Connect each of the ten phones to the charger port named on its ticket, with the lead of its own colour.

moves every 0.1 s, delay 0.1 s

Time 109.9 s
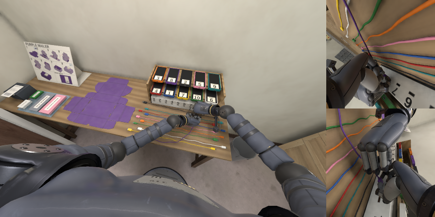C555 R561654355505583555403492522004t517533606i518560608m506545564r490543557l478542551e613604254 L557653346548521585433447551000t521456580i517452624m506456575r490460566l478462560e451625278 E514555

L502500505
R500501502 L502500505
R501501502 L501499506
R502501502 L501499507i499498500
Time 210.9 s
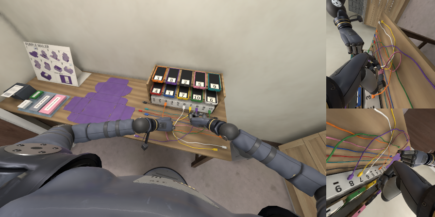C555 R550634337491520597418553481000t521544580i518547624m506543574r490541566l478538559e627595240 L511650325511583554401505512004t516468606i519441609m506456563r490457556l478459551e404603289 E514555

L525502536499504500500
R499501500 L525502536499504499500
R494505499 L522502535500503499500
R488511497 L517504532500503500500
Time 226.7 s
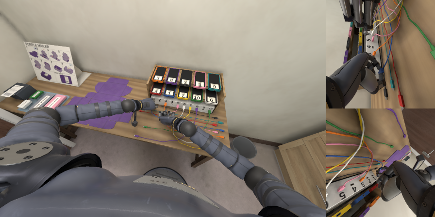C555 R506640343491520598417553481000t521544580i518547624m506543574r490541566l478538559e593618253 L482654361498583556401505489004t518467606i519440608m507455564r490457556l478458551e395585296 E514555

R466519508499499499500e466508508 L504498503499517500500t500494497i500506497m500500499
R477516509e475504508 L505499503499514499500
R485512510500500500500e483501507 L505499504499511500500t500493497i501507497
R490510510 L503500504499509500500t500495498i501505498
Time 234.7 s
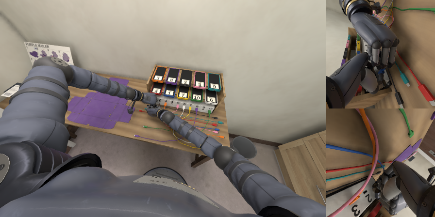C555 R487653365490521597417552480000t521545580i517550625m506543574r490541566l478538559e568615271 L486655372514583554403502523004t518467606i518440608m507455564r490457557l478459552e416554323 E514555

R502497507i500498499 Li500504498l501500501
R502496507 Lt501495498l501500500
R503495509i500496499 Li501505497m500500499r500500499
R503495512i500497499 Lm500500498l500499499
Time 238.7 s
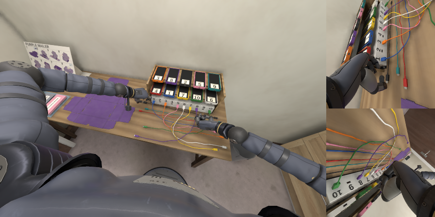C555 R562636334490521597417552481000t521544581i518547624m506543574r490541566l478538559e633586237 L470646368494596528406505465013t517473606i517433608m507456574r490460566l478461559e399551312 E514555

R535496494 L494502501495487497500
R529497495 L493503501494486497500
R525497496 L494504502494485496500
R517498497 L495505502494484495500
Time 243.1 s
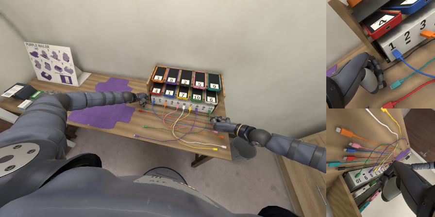C555 R580634331491520597417553481000t521544581i518547624m506543574r490541566l478538559e641562238 L470666379519598501468507406005t518469604i518440608m507456574r490460566l478461559e403578310 E514555

Lt500498500i500503497m500500498r500500498l500500499
Lt500496499i501506496m500500497r500500497l501500497
Lt500495500i501507497m500500497r500500497
Lm500500497r500500497l501499497
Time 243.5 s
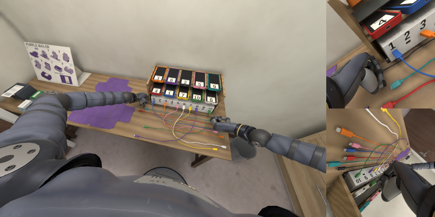C555 R580634331491520597417553481000t521544581i518547624m506543574r490541566l478538559e641562238 L470666379519598501468507406004t518467604i518440607m507456572r490460564l479461558e403578310 E514555

Lm500500497r500500497
R500501502 Lm500500497r500500497l500500498
Lt500497499m500500497r500500497l500500498
hold
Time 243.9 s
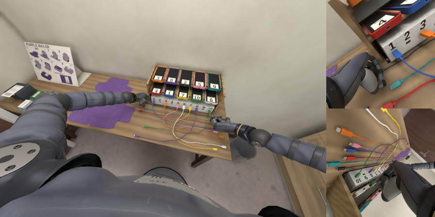C555 R580634331491520597417553481000t521544581i518547624m506543574r490541566l478538559e641562238 L470666379519598501468507406004t518467604i518439608m507456568r490460560l479460554e403578310 E514555

Lm500500497r500499497l500499498
hold
L499503500m500500497l500499498
L499499500m500499498r499499499
L500495501
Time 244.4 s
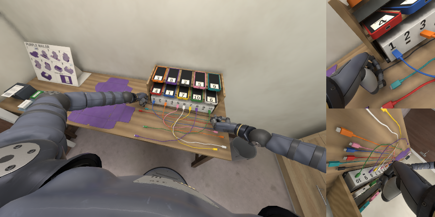C555 R580634331491521597417553481000t521544581i518547624m506543574r490541566l478538559e641562238 L470666379519598501468507406004t518466605i518439608m507456564r490459557l478459552e403578309 E514555

L500491500
L500489499t499499499i501506497r500498499
L500490499t500501500i501504498
L500494500m500500501r500499501l500500501
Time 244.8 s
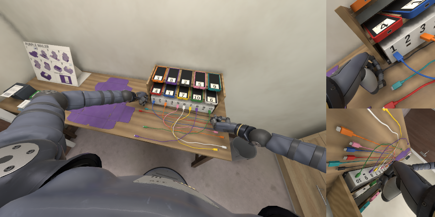C555 R580634331491521597417552481000t521544581i518547624m506543574r490541566l478538559e641562237 L470663378518598501468507406004t518467605i518440608m507455563r490458556l478459551e402576309 E514555

hold
Lt500498499i501505498m500501502r500501501
hold
L499500500
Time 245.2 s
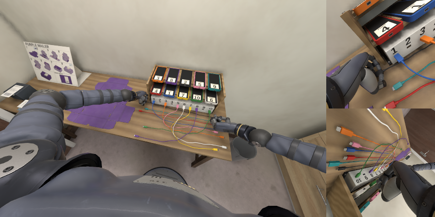C555 R580634331491521597417552481000t521544581i518547624m506543574r490541566l478538559e641562237 L470661378518598501468507406005t518468606i518441608m507455564r490457557l478459552e401575308 E514555

L492499500500498500500
L483498500500495500500
L475498499500493500500
L471498498500492500500e485496488
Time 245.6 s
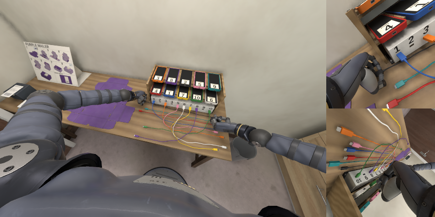C555 R580634331491521597417552481000t521544581i518547624m506543574r490541566l478538559e641562237 L466661378518598501471507405004t518467606i519440608m507456565r490458557l478459552e399575307 E514555

Re500498502 L472500498500493500500e487496490
L477505499500494500500e491499491
L487509499500496500500
L495510500
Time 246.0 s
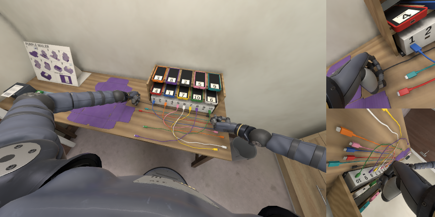C555 R580634331491521597417552481000t521544581i518547624m506543574r490541566l478538559e641561238 L455661378518598503481507402004t518467606i519440608m507456565r490458557l478459552e394574303 E514555

L499511500
L500509500
L500506500
hold
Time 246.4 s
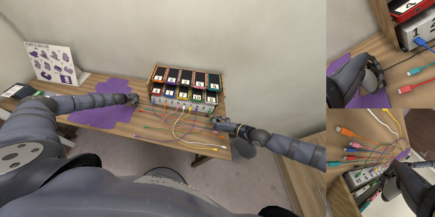C555 R580634331491521597417552481000t521544581i518547624m506543574r490541566l478538559e641561238 L454665378518598504482507402004t518467606i519440608m507456565r490458557l478459552e395576302 E514555

Lt499497498
Lt500496498i501506498m500499499
Lt500497498i501505498
Lt500499499i500502499m500501500
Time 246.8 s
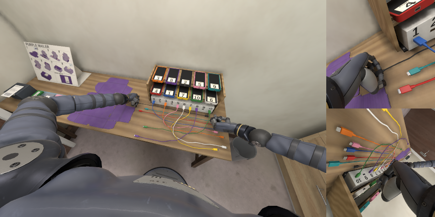C555 R580634331491521597417552481000t521544581i518547624m506543574r490541566l478538559e641561238 L454666378518598504482507402004t518467605i519440608m507456565r490458557l478459552e395577302 E514555

Lt500501500i500500499m500501501
Lt500503501i500498500
Lt500504501i500497500
Lt500506502i500496500
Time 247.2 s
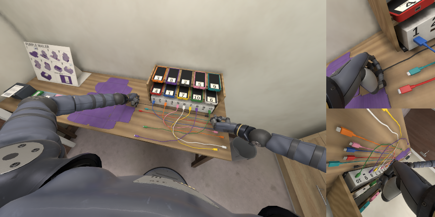C555 R580634331491521597417552481000t521544581i518547624m506543574r490541566l478538559e641561238 L454666378518598504482507402005t518467605i518439608m507456565r490458557l478459552e395577302 E514555

Lt499507502i499494499m500500504r500501504l500500502
Lt499507502i499496500m500500506l501502505
Lt499507502i499498500m500500506l500501504
Lt499506502m500500505r500500502l500500503
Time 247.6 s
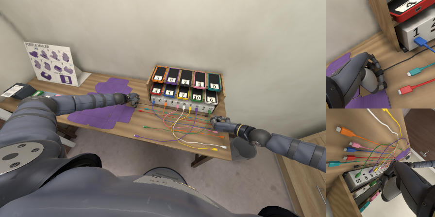C555 R580634331491521597417552481000t521544581i518547624m506543574r490541566l478538559e641561238 L454665378518598504482507402012t518472605i518433608m507456567r490459559l478459553e395576302 E514555

Lt499505502r500500502l500500502
Lr500500502
Lt499504502r500500502
Lr500500502l501500501
hold
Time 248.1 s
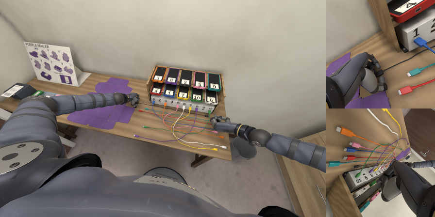C555 R580634331491521597417552481000t521544581i518547624m506543574r490541566l478538559e641561238 L454665378518598504482507402016t517475606i517432608m507456574r490459563l478460558e395576302 E514555

Lt499503502r500501501
Lr500501501l500501501
R498500501 L499502498
R490500503 L499496498r500500501
R481500504 L500490499500500501500
R474500505 L500489500501500503500t500499500
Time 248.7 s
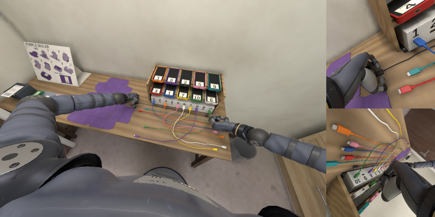C555 R577634332491521597417553481000t521544581i518547624m506543574r490541566l478538559e640563238 L454664377518598503482507402018t516477608i517432608m507456574r490460566l478461560e395576302 E514555

R471500505 L500492500502500506500t501496499
R470500506 L500494500502499509500
R463499509 L501495500502499512500t501497499
R453499512 L501496500503499515500
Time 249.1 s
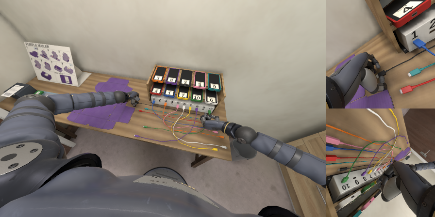C555 R567634334490521597417553481000t521544581i518547624m506543574r490541566l478538559e636579236 L453661378510599505482507402015t517475607i517432608m507456574r490460566l478461560e394575302 E514555

R448500512 L501498500503499517500
R447500512 L501498500503499518500e513501512
R447500512 L501498500503499519500
R447500512 L501497500504499518500
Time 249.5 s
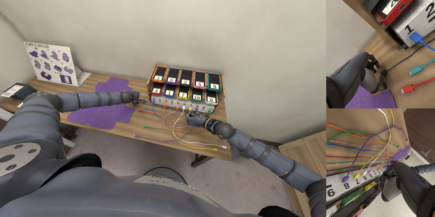C555 R543634339491521597417553481000t521544581i518547624m506543574r490541566l478538559e624597242 L453659378483598510482507402014t517473606i517432608m507456574r490460566l478461560e398575306 E514555

R450499511500500499500 L501498499503499518500
R453500509 L500498500503498518500
R463500507500500500500 L501497500503498517500
R474500505 L501498500503499516500
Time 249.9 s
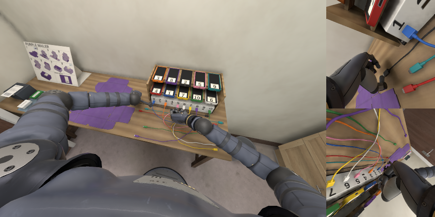C555 R522634344491521597418553481000t521544581i518547624m506543574r490541566l478538559e608609251 L452658378458590514483507402014t518473606i517432608m507456574r490460566l478461560e405578310 E514555

R486500502 L501498500502499513500
L501499499502500509500
hold
hold
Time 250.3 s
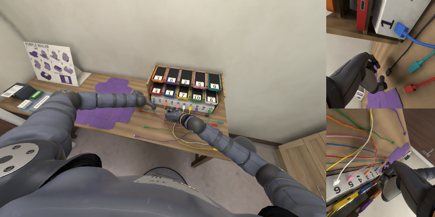C555 R517634344491521597417553481000t521544581i518547624m506543574r490541566l478538559e601612254 L452657378444581516482507402014t518473606i517432608m507456574r490460566l478461560e411580313 E514555

hold
L499508500500499500500
L499515501500498501500e508505502
L500517501
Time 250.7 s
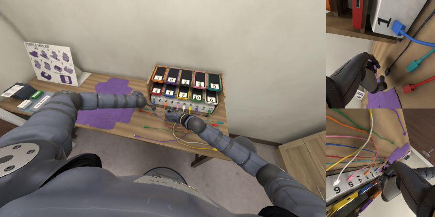C555 R517634344491521597417553481000t521544581i518547624m506543574r490541566l478538559e602612254 L452658378443581516483507402014t518473606i517432608m507456574r490460566l478461560e412581313 E514555

L501513501500499500500
L500512500
L500509500
hold
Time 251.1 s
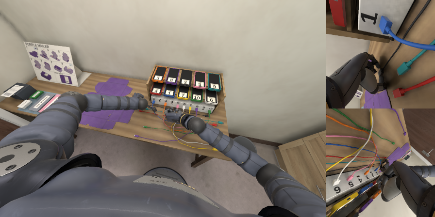C555 R517634345491521597417553481000t521544581i518547624m506543574r490541566l478538559e602612255 L452664378443581515484507401014t516473606i517432608m507456574r490460566l478461560e415583314 E514555

L499506500i500501500
Lt502501501i500501499
Lt502497500i501504498m500500499r500500499l501500499
Lt502495499i501507497m500500497r500500497l501500497
L498506500t503495499i501506498
